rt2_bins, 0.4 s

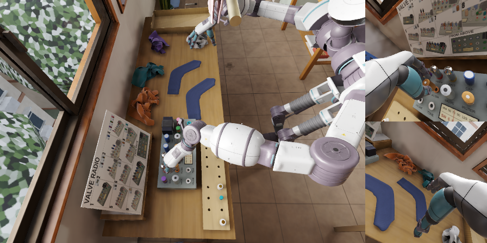R 708 -295 1052, 0 0 -100, 100 0 0, 119, tips 21 -14 152, 30 130 154, 6 130 155. L 906 424 945, 0 0 -100, -80 -60 0, 19, tips 21 -38 153, 34 -77 154, 9 -78 154. Base. Camera 817 735 1867, 4 -51 -86, -100 4 -7

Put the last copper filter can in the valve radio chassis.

0 128 128 128 128 128 128 0 128 128 128 128 128 128 128 128 128 128 128 108 129 128 128 246 128 128 128 128 128 128 128 128 128 128 128 128
